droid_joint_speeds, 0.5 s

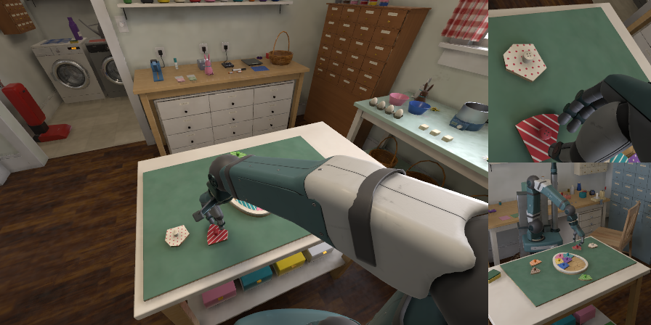R joints -39 -6 126 39 -1, 344 252 66, -20 -18 -96, 74 62 -27, 24, tips 16 27 125, 24 66 125, 7 67 126. Torso joints 474. Base. Camera 24 173 574, 75 0 -66, 0 -100 0

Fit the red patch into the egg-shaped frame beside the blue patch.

[-0.03, 0.01, 0.03, -0.04, -0.01, 0.74, 0.000, 0.000, 0.000, 0.000, 0.000, 0.000, 0.000, 0.000, 0.000, 0.000, 0.000, 0.000, 0.000]
